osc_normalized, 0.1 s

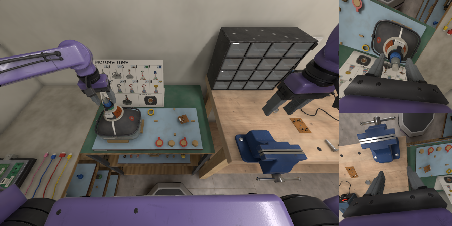R 352 -348 1098, 0 0 -100, -3 100 0, 60. L 489 279 993, 0 0 -100, -17 99 0, 57. Base. Camera 123 -1 1402, 58 -1 -81, -1 -100 0

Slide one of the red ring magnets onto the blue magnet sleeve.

[0.000, 0.000, 0.000, 0.000, 0.000, 0.000, -0.27, -0.084, -0.160, 0.190, 0.002, 0.008, -0.014, -0.20, 0.000, 0.000, 0.000]
